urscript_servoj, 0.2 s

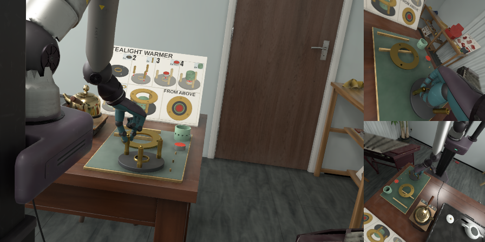R joints 9 48 14 111 72 -35 -40, 544 -55 859, 1 -2 -100, 75 -66 2, 1, tips 11 35 123, 16 57 125, 7 45 62, -10 43 56, -22 41 51. Torso joints 737. Camera -585 -377 1271, 95 14 -28, 18 -98 11
servoj([0.1656, 0.8422, 0.2388, 1.9424, 1.2590, -0.6138, -0.7034])
rq_move(252)
set_thumb([0.011, 0.035, 0.123])
set_index([0.016, 0.057, 0.125])
set_middle([0.007, 0.045, 0.062])
set_ring([-0.010, 0.043, 0.056])
set_little([-0.022, 0.041, 0.051])
set_torso([0.737])

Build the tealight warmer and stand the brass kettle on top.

servoj([0.1644, 0.8418, 0.2396, 1.9416, 1.2658, -0.6147, -0.7086])
rq_move(255)
set_thumb([0.016, 0.046, 0.120])
set_index([0.018, 0.047, 0.121])
set_ring([-0.011, 0.044, 0.055])
set_little([-0.021, 0.041, 0.051])
